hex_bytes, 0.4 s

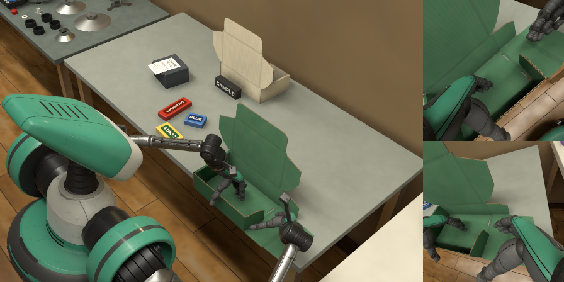R 173 1202 950, -65 61 45, 72 31 62, 96, tips 15 -12 123, 21 106 124, 4 106 125, -13 106 122, -28 103 103. L 61 1248 1075, -20 94 -28, -82 -32 -48, 96, tips 15 12 123, 21 -105 124, 4 -107 126, -13 -107 121, -28 -104 102. Base. Camera 2066, 1 68 73, 100 -1 0

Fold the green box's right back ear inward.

78DA296CE8947F7885018800800800800800800800800800800800800800800800800800800800800800000800800800800800800800800800800800800800800800800800800
